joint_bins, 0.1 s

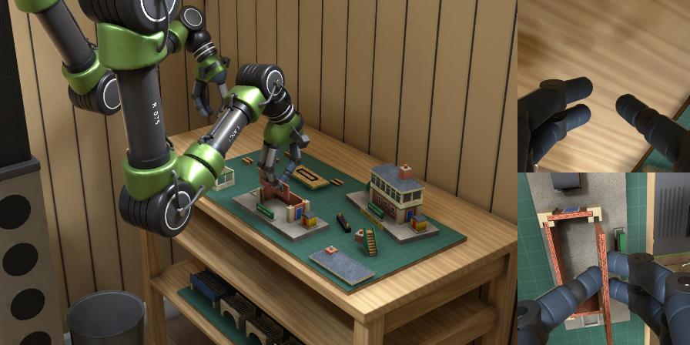R joints -19 -2 120 -11 -86 -163, 453 -107 105, -11 0 -99, -99 0 11, 0, tips 0 -7 144, 12 8 146, -12 7 146. L joints 21 20 88 42 -105 101, 574 338 93, 0 0 -100, 34 -94 0, 18, tips 0 18 145, 12 -17 147, -12 -17 147. Torso joints 702. Base. Camera -471 -1318 862, 53 73 -44, 81 -59 -1

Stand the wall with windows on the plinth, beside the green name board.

128 128 128 128 128 128 0 128 127 128 128 128 128 128 128 128 128 128 128 128 128 128 35 128 128 128 128 128 128 128 128 128 128 128 128 128
